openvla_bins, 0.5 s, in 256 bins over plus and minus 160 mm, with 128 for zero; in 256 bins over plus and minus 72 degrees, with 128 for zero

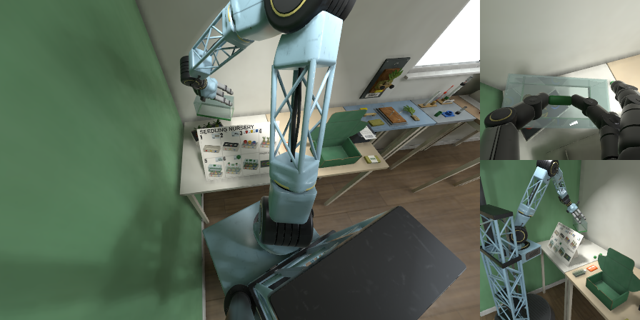R -146 -346 890, 13 -6 99, 98 15 -12, 34, tips 0 -30 175, 30 94 176, 0 28 178, -30 98 175. Base. Camera 843, 0 -57 -82

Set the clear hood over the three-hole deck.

102 135 129 128 108 98 33 128 128 128 128 128 128 128 128 128 128 128 128 128 128 128
